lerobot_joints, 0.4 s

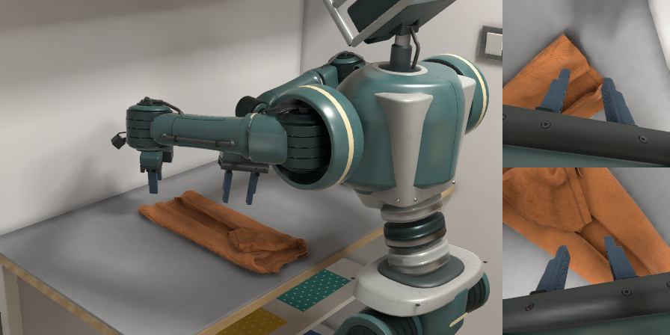R joints 88 11 -100 99 -96 71 -60, 391 58 880, 3 15 -99, 51 85 15, 46. L joints 85 25 -99 65 91 -61 -97, 618 127 862, 22 -19 -96, 65 -71 29, 42. Torso joints 380. Base. Camera -683 1073 1545, 66 -65 -37, -69 -72 4
{"right_j1.pos": 87.6, "right_j2.pos": 10.8, "right_j3.pos": -100.1, "right_j4.pos": 99.0, "right_j5.pos": -95.9, "right_j6.pos": 71.3, "right_j7.pos": -59.7, "right_grip.pos": 42, "left_j1.pos": 84.8, "left_j2.pos": 25.1, "left_j3.pos": -99.4, "left_j4.pos": 65.5, "left_j5.pos": 90.8, "left_j6.pos": -60.6, "left_j7.pos": -96.7, "left_grip.pos": 38, "t1.pos": 380.0, "forward.pos": 0.0, "left.pos": 0.0, "turn_left.pos": 0.0}

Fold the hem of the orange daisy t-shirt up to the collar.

{"right_j1.pos": 85.9, "right_j2.pos": 12.4, "right_j3.pos": -99.0, "right_j4.pos": 94.1, "right_j5.pos": -94.5, "right_j6.pos": 69.8, "right_j7.pos": -57.0, "right_grip.pos": 42, "left_j1.pos": 83.8, "left_j2.pos": 25.3, "left_j3.pos": -98.0, "left_j4.pos": 63.9, "left_j5.pos": 92.9, "left_j6.pos": -61.6, "left_j7.pos": -90.2, "left_grip.pos": 41, "t1.pos": 380.0, "forward.pos": 0.0, "left.pos": 0.2, "turn_left.pos": 0.0}
